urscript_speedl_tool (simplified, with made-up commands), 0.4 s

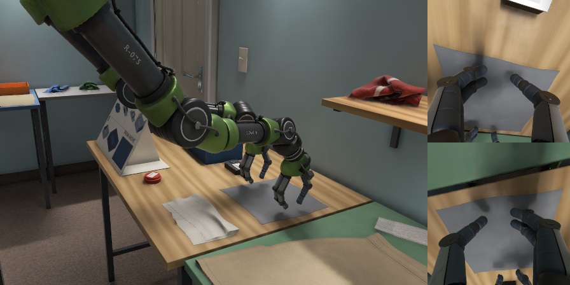R 246 500 969, 0 100 0, -92 0 -39, 39, tips 0 -29 146, 12 28 146, -12 28 147. L 157 500 1144, 0 100 0, 83 0 56, 39, tips 0 29 145, 12 -28 146, -12 -27 146. Base. Camera 537, 1 32 95, 100 -3 0

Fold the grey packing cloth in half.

right: speedl(in_tool([0.008, 0.001, 0.042, 0.00, 0.00, 0.00]), a=5)
right: rq_move(175)
right: set_thumb([0.000, 0.000, 0.000])
right: set_index([0.000, 0.000, 0.000])
right: set_middle([0.000, 0.000, 0.000])
left: speedl(in_tool([-0.006, 0.004, 0.037, 0.01, 0.00, 0.02]), a=5)
left: rq_move(175)
left: set_thumb([0.000, 0.000, 0.000])
left: set_index([0.000, 0.000, 0.000])
left: set_middle([0.000, 0.000, 0.000])
set_base([0.000, 0.000, 0.000])
